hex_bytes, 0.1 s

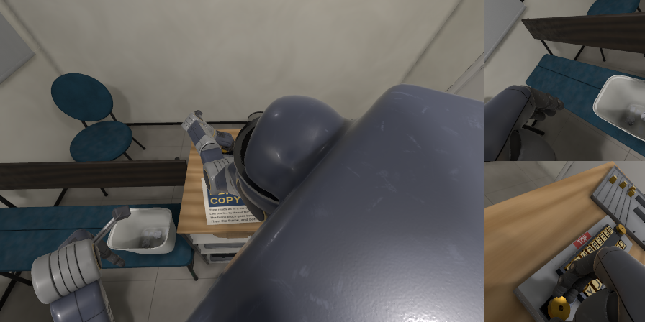R -80 731 599, -1 100 1, 96 0 27, 20, tips 12 27 124, 23 62 125, 6 64 125, -10 43 56, -22 41 51. L -351 542 108, 0 100 0, 88 0 -47, 96, tips 15 12 123, 21 -106 124, 4 -106 125, -13 -107 122, -28 -104 102. Base. Head -62 54. Camera 772, 0 81 59, 100 0 0

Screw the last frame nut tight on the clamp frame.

8097FA7F77F68017A5CAB7F17CB7FF8008167FE80081C8008008008008008008008077FF800800800800000800800800800800800800800800800800800800800800800800800800800
